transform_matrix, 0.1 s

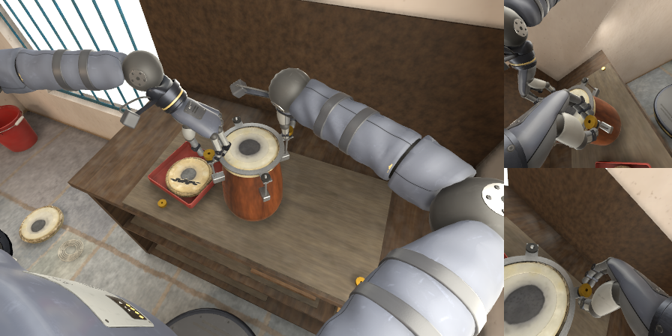R 612 -63 297, 0 0 -100, 99 16 0, 25, tips 15 27 124, 24 67 125, 6 66 125, -10 43 56, -22 42 51. L 467 79 296, 0 1 -100, -17 99 1, 24, tips 16 -27 124, 23 -66 125, 6 -66 125, -10 -43 56, -22 -42 51. Base. Camera 143 -209 789, 53 29 -80, 43 -90 -4
right matrix: -0.157 0.988 -0.003 0.612 0.988 0.157 -0.004 -0.063 -0.004 -0.004 -1.000 0.297; gripper: 0.025; thumb: 0.015 0.027 0.124; index: 0.024 0.067 0.125; middle: 0.006 0.066 0.125; ring: -0.010 0.043 0.056; little: -0.022 0.042 0.051
left matrix: -0.986 -0.165 0.003 0.467 -0.165 0.986 0.006 0.079 -0.004 0.006 -1.000 0.296; gripper: 0.024; thumb: 0.016 -0.027 0.124; index: 0.023 -0.066 0.125; middle: 0.006 -0.066 0.125; ring: -0.010 -0.043 0.056; little: -0.022 -0.042 0.051
base: 0.000 0.000 0.000

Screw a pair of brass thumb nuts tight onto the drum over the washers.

right matrix: -0.477 0.879 -0.008 0.613 0.879 0.477 0.001 -0.064 0.005 -0.006 -1.000 0.296; gripper: 0.024; index: 0.024 0.066 0.125; middle: 0.006 0.066 0.124; little: -0.021 0.042 0.051
left matrix: -0.874 -0.485 0.006 0.467 -0.485 0.875 0.001 0.079 -0.006 -0.002 -1.000 0.296; gripper: 0.023; little: -0.021 -0.041 0.052
